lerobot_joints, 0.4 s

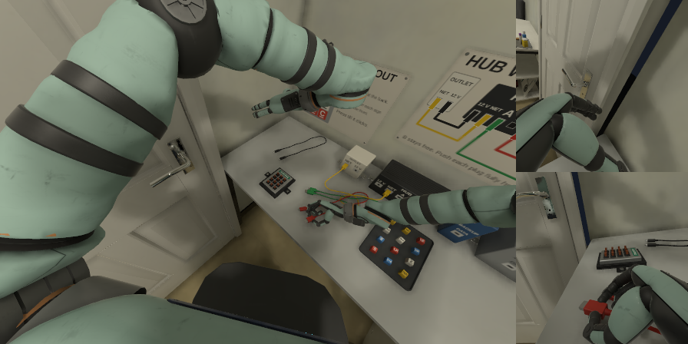R joints 76 52 -126 94 -121 -37 -91, 371 -112 31, -47 64 -61, 81 59 0, 7, tips 15 23 92, 15 48 93, 5 37 55. L joints 125 14 -114 71 -133 134 -11, 541 65 356, 77 39 -50, 56 -80 24, 81, tips 13 10 103, 18 -89 104, 3 -90 105. Torso joints 297. Base. Head 11 49. Camera 107 13 617, 59 13 -80, 19 -98 -2
{"right_j1.pos": 75.9, "right_j2.pos": 52.1, "right_j3.pos": -125.7, "right_j4.pos": 93.6, "right_j5.pos": -121.1, "right_j6.pos": -37.3, "right_j7.pos": -90.8, "right_grip.pos": 8, "right_thumb_x.pos": 15.2, "right_thumb_y.pos": 23.5, "right_thumb_z.pos": 91.6, "right_index_x.pos": 15.1, "right_index_y.pos": 48.1, "right_index_z.pos": 93.2, "right_middle_x.pos": 5.1, "right_middle_y.pos": 37.2, "right_middle_z.pos": 55.5, "left_j1.pos": 125.1, "left_j2.pos": 13.8, "left_j3.pos": -114.1, "left_j4.pos": 70.8, "left_j5.pos": -133.0, "left_j6.pos": 134.0, "left_j7.pos": -10.8, "left_grip.pos": 100, "left_thumb_x.pos": 12.7, "left_thumb_y.pos": 10.4, "left_thumb_z.pos": 103.3, "left_index_x.pos": 17.8, "left_index_y.pos": -89.1, "left_index_z.pos": 104.2, "left_middle_x.pos": 3.4, "left_middle_y.pos": -89.5, "left_middle_z.pos": 105.2, "t1.pos": 296.6, "forward.pos": 0.0, "left.pos": 0.0, "turn_left.pos": 0.0, "pan.pos": 11.0, "tilt.pos": 48.7}

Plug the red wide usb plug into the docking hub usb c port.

{"right_j1.pos": 76.1, "right_j2.pos": 52.2, "right_j3.pos": -125.8, "right_j4.pos": 93.7, "right_j5.pos": -121.3, "right_j6.pos": -37.5, "right_j7.pos": -90.4, "right_grip.pos": 0, "right_thumb_x.pos": 16.1, "right_thumb_y.pos": 38.2, "right_thumb_z.pos": 83.6, "right_index_x.pos": 19.2, "right_index_y.pos": 30.9, "right_index_z.pos": 81.8, "right_middle_x.pos": 5.1, "right_middle_y.pos": 37.2, "right_middle_z.pos": 53.2, "left_j1.pos": 125.1, "left_j2.pos": 13.8, "left_j3.pos": -114.0, "left_j4.pos": 70.8, "left_j5.pos": -133.0, "left_j6.pos": 134.0, "left_j7.pos": -10.7, "left_grip.pos": 100, "left_thumb_x.pos": 12.7, "left_thumb_y.pos": 10.3, "left_thumb_z.pos": 103.3, "left_index_x.pos": 17.8, "left_index_y.pos": -89.0, "left_index_z.pos": 104.3, "left_middle_x.pos": 3.4, "left_middle_y.pos": -89.5, "left_middle_z.pos": 105.3, "t1.pos": 296.6, "forward.pos": 0.0, "left.pos": 0.0, "turn_left.pos": 0.0, "pan.pos": 11.0, "tilt.pos": 48.7}
